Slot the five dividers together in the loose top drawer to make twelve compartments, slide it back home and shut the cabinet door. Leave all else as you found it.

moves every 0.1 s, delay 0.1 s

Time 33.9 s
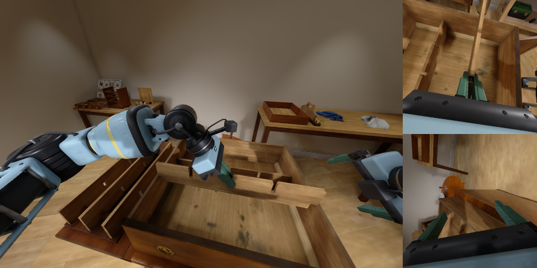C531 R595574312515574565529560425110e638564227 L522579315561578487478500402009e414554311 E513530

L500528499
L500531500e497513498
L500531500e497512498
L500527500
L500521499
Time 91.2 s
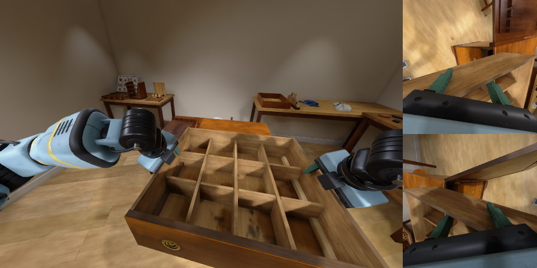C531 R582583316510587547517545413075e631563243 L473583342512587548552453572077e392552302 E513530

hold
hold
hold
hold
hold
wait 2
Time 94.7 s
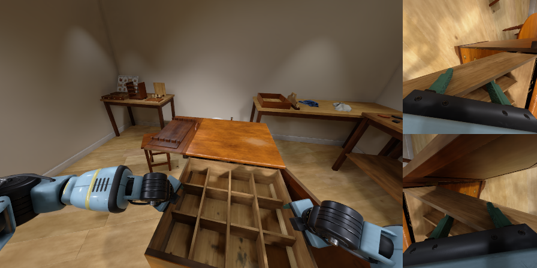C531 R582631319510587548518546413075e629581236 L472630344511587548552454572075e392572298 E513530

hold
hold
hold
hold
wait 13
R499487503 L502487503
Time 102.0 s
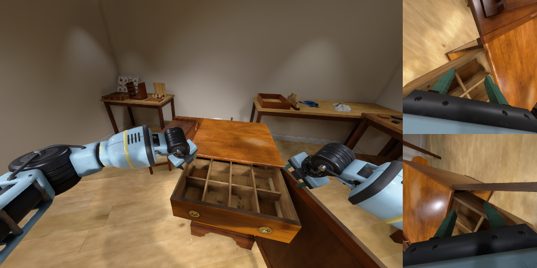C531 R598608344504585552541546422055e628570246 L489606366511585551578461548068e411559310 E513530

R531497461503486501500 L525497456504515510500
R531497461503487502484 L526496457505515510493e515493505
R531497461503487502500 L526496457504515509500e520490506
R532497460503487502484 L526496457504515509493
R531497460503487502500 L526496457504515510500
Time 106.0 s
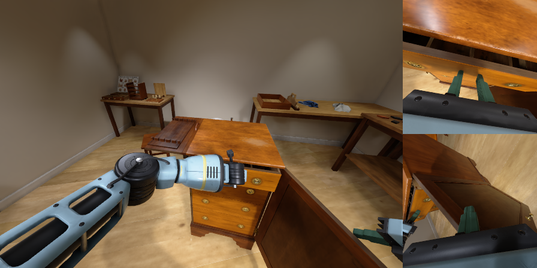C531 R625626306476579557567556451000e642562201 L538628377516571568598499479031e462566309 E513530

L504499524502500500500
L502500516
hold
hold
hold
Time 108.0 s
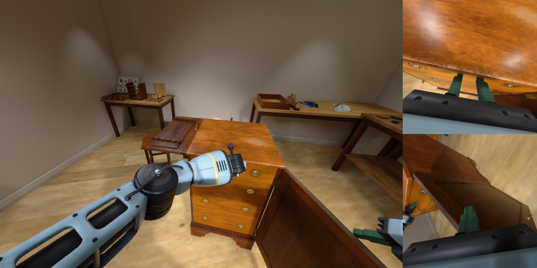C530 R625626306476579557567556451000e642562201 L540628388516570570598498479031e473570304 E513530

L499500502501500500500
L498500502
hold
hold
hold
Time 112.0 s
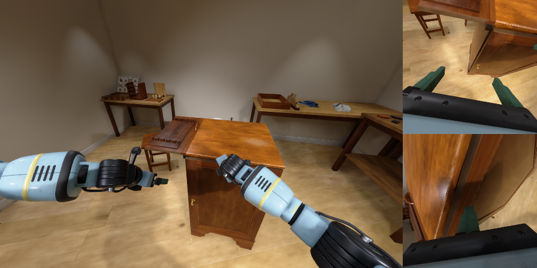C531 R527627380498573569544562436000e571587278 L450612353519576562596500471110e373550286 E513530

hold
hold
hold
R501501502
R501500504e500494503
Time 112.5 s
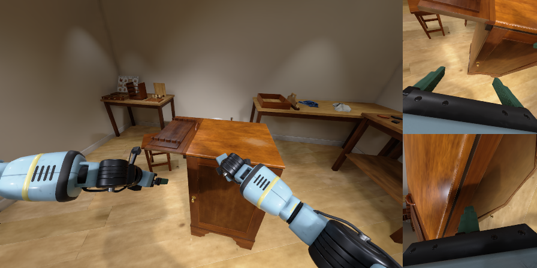C531 R527627380498572569544562436000e571587278 L450612353520576562596500471110e373550286 E513530

R501500505e500491504
R501500505e499492504
R500500505e497494503
R501500506
R501499506
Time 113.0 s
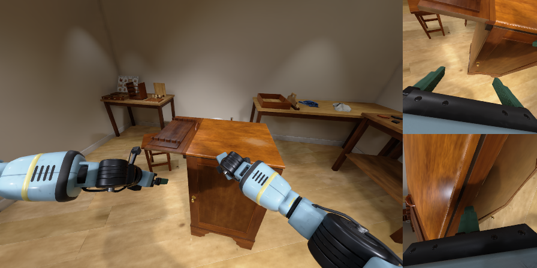C531 R527627383498572569545563436000e570583280 L450612353520576562596500471110e373550286 E513530

R501500505500501500500
R500500500500500500500
hold
hold
hold
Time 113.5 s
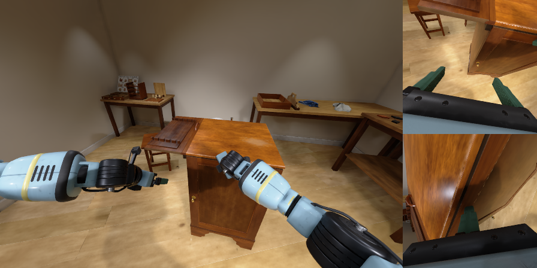C531 R527627383498573569544562436000e570583280 L450612353520576562596500471110e372550286 E513530

hold
hold
R501493493500501500500
R503485483500501500512
R509481473500499499500
R515483465499498497530
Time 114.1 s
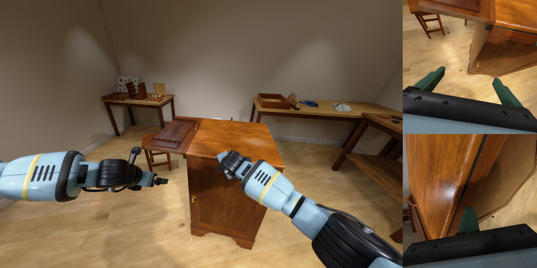C531 R529621376498572569545562436012e578584278 L450612353520576562596500471110e373550286 E513530

R522487460498497496500
R526491459498497496523
R528494459498497495500
R528494459498497495524e539497479
R529494459498497495500e539494478
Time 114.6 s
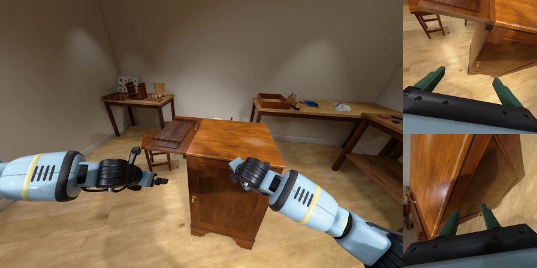C531 R543616354501574567553557437063e600584268 L450612353520576562596500471110e372550286 E513530

R529493459498496495523
R528494458497496494500
R528493459498497494521
R527494461498497495500
R525495464498497496510
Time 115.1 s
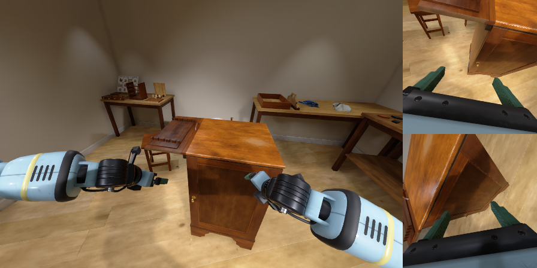C531 R556612334504575566562550439103e619581253 L450612353520576562596500471110e372550285 E513530

R520496473498498497500
R513498482498499497500e513491486
R506499491e507493494
R502499497
hold
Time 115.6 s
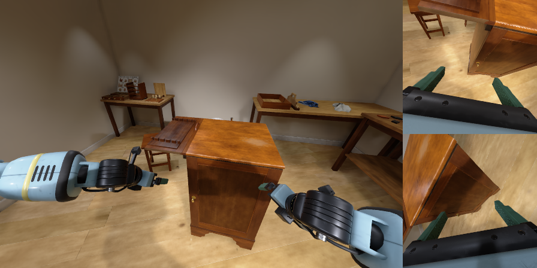C531 R564610324506577564565546440110e625578247 L450612353520576562596500471110e373550286 E513530

hold
hold
hold
hold
hold
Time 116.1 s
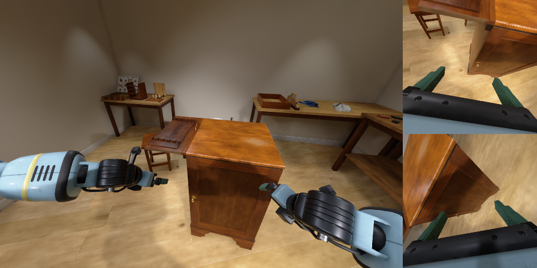C531 R564610324506577564565545440110e625578247 L450612353520576562596500471110e373550286 E513530

hold
hold
hold
hold
hold
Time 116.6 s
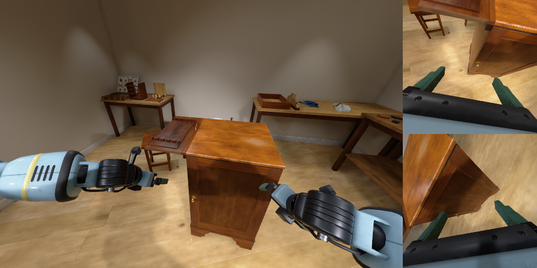C531 R564610324506577564565545440110e625578247 L450612353520576562596500471110e373550286 E513530

done
